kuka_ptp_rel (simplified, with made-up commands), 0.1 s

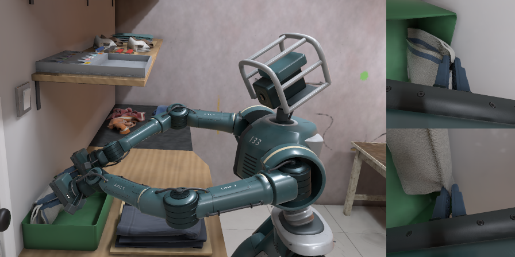R joints 94 14 -114 60 -139 41 -7, 757 -103 919, 86 0 -51, 51 0 86, 6. L joints 80 17 -86 59 35 -40 -31, 761 86 920, 85 -15 -50, 50 -1 86, 7. Torso joints 323. Base. Camera 390 1104 1516, -7 -95 -31, -100 5 6

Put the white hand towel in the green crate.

R: PTP_REL {A1 0.34, A2 0.73, A3 0.03, A4 1.54, A5 0.66, A6 0.59, A7 -0.19}
R: GRIP(4.6)
L: PTP_REL {A1 -0.28, A2 0.68, A3 0.19, A4 1.86, A5 -0.54, A6 -1.37, A7 1.19}
L: GRIP(5.3)
